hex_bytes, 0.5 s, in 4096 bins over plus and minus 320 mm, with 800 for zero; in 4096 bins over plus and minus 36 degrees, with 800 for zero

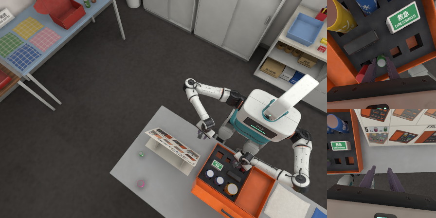R 262 1481 434, 0 100 0, -70 0 71, 44. L 527 1611 241, 0 100 0, -57 0 82, 32. Base. Camera 1675, -2 92 40, 100 2 0

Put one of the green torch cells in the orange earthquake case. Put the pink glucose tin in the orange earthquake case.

800800800800800800A7D801800834800800800A23800800800
